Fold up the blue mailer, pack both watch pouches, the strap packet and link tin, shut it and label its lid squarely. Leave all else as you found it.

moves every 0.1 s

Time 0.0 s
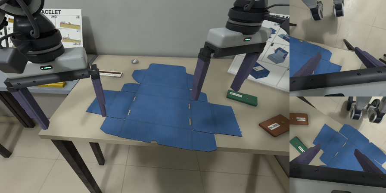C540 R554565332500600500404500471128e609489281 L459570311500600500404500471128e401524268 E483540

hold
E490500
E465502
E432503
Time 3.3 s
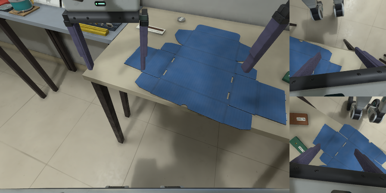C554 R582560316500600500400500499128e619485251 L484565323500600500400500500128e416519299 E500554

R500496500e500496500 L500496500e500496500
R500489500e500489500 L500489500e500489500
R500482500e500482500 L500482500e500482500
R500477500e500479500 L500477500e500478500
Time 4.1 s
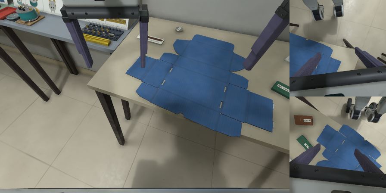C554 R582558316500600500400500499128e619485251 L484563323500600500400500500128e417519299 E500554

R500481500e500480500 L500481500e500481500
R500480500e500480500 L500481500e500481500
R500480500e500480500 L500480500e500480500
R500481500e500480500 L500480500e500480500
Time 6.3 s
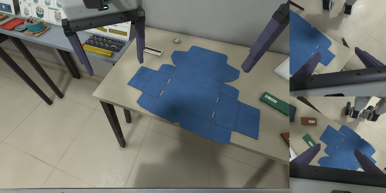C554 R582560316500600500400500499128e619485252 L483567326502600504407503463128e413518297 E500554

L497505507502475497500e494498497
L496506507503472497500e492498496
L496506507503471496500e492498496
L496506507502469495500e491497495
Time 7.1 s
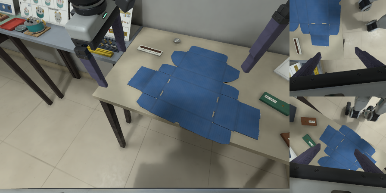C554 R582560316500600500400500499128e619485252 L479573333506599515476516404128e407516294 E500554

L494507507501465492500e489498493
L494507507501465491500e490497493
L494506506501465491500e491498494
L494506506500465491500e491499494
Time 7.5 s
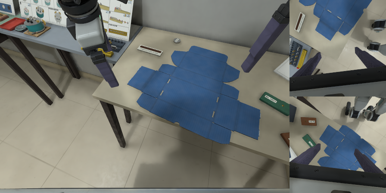C554 R582560316500600500400500499128e619485252 L476576335509598520531517406128e402515291 E500554

L495507505500466490500e491500494
L494506505499467490500e490499493
L494505504499468490500e492498494
L495506504499470490500e493498494
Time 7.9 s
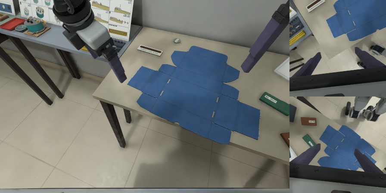C554 R582560316500600500400500499128e619485252 L474579338512596524575507434128e398515288 E500554

L496506503499472490500e493499494
L495505503498473491500e493498494
L496504502498475491500e494499495
L497504502498477491500e494500495
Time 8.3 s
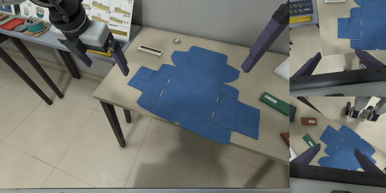C554 R582560316500600500400500499128e619485252 L472581339515595528595494470128e395514285 E500554

L497504502498479492500e494500495
L497503501498481493500e495500496
L497503501498484494500
L498502501499487494500
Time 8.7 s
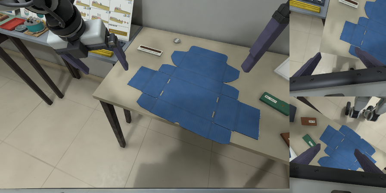C554 R582560316500600500400500499128e619485252 L471583340517594530598482500128e393514284 E500554

L498502501499489495500e498498497
L499501500499491497500
L500500500500494498500
L500501500
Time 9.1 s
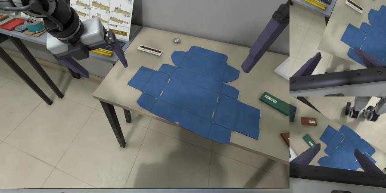C554 R582560316500600500400500499128e619485252 L470583340518593532596476513128e392514283 E500554

L499501500
L499501500499500500500
L500500500
hold
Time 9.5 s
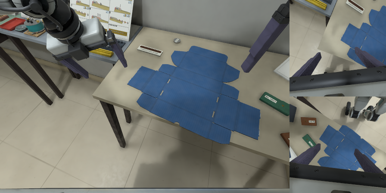C554 R582560316500600500400500499128e619485252 L470584340519593531596476514128e392514283 E500554

hold
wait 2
R502500500500502500500
R506500499501504501500
R510500499502507502500e506502490
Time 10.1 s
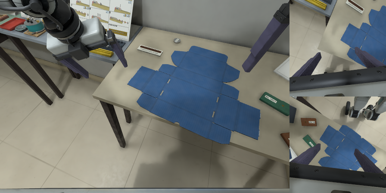C554 R583560316499600501400499502128e620485250 L470583340519593531596476514128e392514283 E500554

R513500499502510503500e506502488
R515501499502513503500e508504486
R517502498503515504500e510507483
R518503498503517505500e511508481
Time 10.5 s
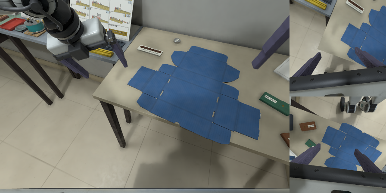C554 R589561315494600505402494521128e624487244 L470584340519593531596476514128e392514283 E500554

R519505497503518506500e512511480
R519507496502520508500e513514478
R516510496502521510500e514518478
R513512497501522511500e514521479
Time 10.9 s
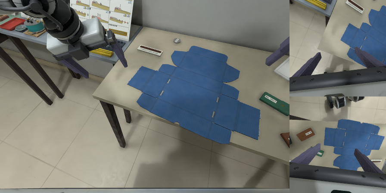C554 R597564314484598512415480549128e630494234 L470584340519593531596476514128e392514283 E500554

R509515497501522512500e514525481
R504517498500522513500e513527484
R498519500499521515500e512530487
R491521502498519516500e511532492
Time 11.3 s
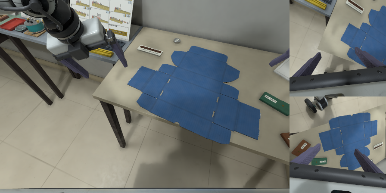C554 R599571313469593520442465574128e636506227 L470583340519593531596476514128e392514283 E500554

R483522503497518517500e510534495
R476521505495516517500e509535500
R469520507494514517500e507535506
R463518508493512517500e505533511
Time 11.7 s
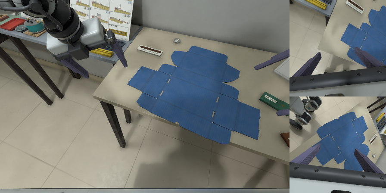C554 R589580316451584524473459587128e640522227 L470583340519593531596476514128e392514283 E500554

R458515508493510516500e503531515
R455512507492508514500e501528519
R452509506492506513500e500526522
R450507504491504512500e498524525
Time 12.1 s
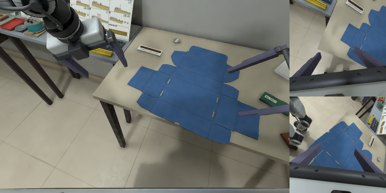C554 R569587319436574521493467594128e641535235 L470584340518593531596476514128e392514283 E500554

R451505502491502510500e496516528
R453502501491502507500e495506529
R456502498491501505500e494503528
R460503495492500504500e494501525
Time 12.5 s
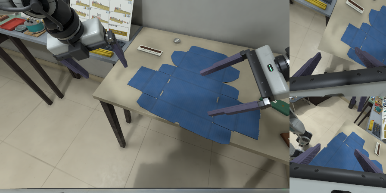C554 R548588319428568513499481598128e638540248 L470584340518593531596476514128e392514283 E500554

R464503494493500503500e492498525
R468502493493500501500e493496522
R473503493493500500500e492493522
R478503493494500499500e493494518
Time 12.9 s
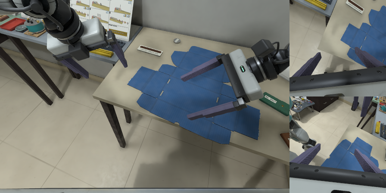C554 R533589316427568505500492600128e635538258 L470584340518593531596476514128e392514283 E500554

R483503494496500498500e493493516
R486503494496500498500e494494513
R489502496497500499500e495493511
R493503496498500499500
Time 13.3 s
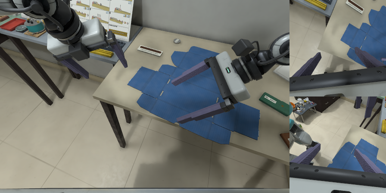C554 R526591313428570501499498600128e632535265 L470584340518593531596476514128e392514283 E500554

R496501497498500499500
R497500499
hold
hold
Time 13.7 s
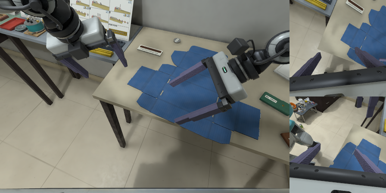C554 R525591313429571499499500600128e631534266 L470583340518593531596476514128e392514283 E500554

hold
B500500504
B500500517
B500500534
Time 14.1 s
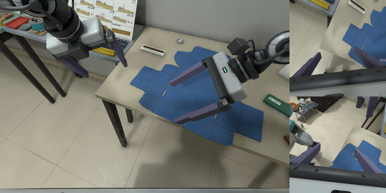C554 R525591313429570499499500600128e631534264 L470583340518593531596476514128e393514284 E500554

L498500500 B500500549
R498500500 B500500559
L499500499 B500500563
B500500561
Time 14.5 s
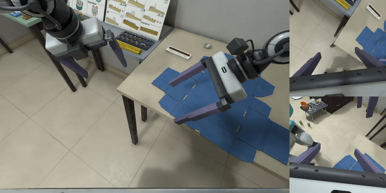C554 R525591313429570499499500600128e632534263 L470583340519593531596476514128e393514285 E500554

B500500554
R501500500 B500500542
L501500500 B500500525
B502500509
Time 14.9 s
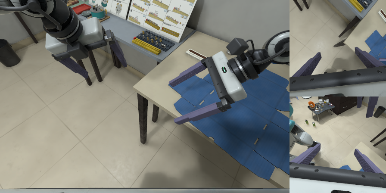C554 R525591313429571499499500600128e631534266 L470583340519593531596476514128e392514283 E500554

R502500500 L502500500 B512500500
B527500498
L500502503 B540500499
B543500500
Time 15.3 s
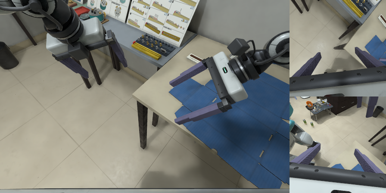C554 R525591313429571500499500600128e631534263 L470583340518593531596476514128e392514280 E500554

B536500500
B520500500
B505500498
B498500490
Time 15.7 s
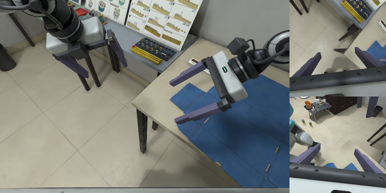C554 R525591313429570499499500600128e631534267 L470583340519593531596476514128e392514283 E500554

B498500479
L501500501 B499500468
B500500458
R501500499 L501500500 B501500449
